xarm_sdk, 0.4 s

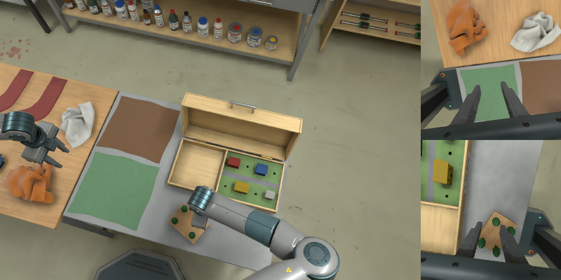R 443 -271 136, 0 0 -100, -100 -1 0, 43. L 494 274 254, 0 0 -100, 100 1 0, 49. Base. Camera 268 -339 1265, 39 10 -92, 25 -97 0
right.set_servo_cartesian([443.3, -271.2, 135.7, 180.0, 0.0, -89.5])
right.set_gripper_position(286)
left.set_servo_cartesian([494.2, 274.3, 254.2, 179.8, 0.1, 90.6])
left.set_gripper_position(324)
base.move(0.0, 0.0, 0.0)

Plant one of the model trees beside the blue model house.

right.set_servo_cartesian([426.2, -266.8, 85.4, 179.9, 0.1, -90.0])
left.set_servo_cartesian([493.7, 274.8, 254.6, 179.8, 0.1, 90.6])
base.move(-0.1, 0.0, 0.0)
